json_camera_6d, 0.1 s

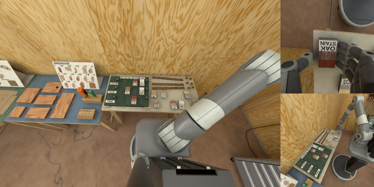R 573 122 914, -1 50 86, -100 -1 0, 54, tips 0 -40 176, 30 38 178, 0 37 178, -30 38 178. Base. Camera 879, 0 -50 -87
{"arm": {"position": [0.573, 0.122, 0.914], "rotation": [-0.004, 0.865, -0.503, -1.000, -0.006, -0.003], "gripper": 0.054, "thumb": [0.000, -0.040, 0.176], "index": [0.030, 0.038, 0.178], "middle": [0.000, 0.037, 0.178], "ring": [-0.030, 0.038, 0.178]}, "base": [0.000, 0.000, 0.000]}

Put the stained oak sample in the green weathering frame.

{"arm": {"position": [0.573, 0.122, 0.914], "rotation": [-0.003, 0.865, -0.502, -1.000, -0.005, -0.003], "gripper": 0.049, "thumb": [0.000, -0.036, 0.176], "index": [0.030, 0.034, 0.178], "middle": [0.000, 0.033, 0.178], "ring": [-0.030, 0.034, 0.178]}, "base": [0.000, 0.000, 0.000]}
